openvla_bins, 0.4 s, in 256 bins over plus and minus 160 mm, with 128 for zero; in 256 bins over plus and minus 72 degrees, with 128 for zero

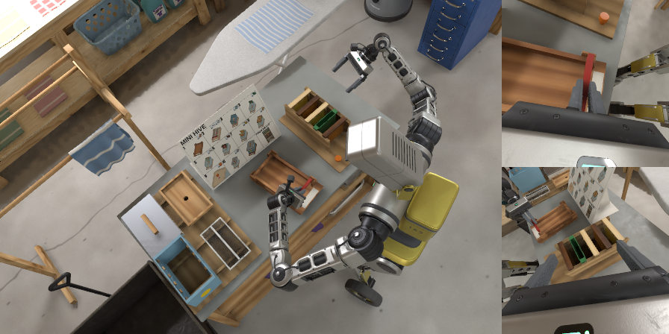R 378 -363 1680, -62 58 53, -37 -81 45, 110. L 212 100 1715, 54 -18 82, 76 53 -39, 11. Base. Camera 2486, -16 -42 -89

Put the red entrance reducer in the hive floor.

128 128 128 128 128 128 255 130 135 142 128 128 129 0 128 128 128
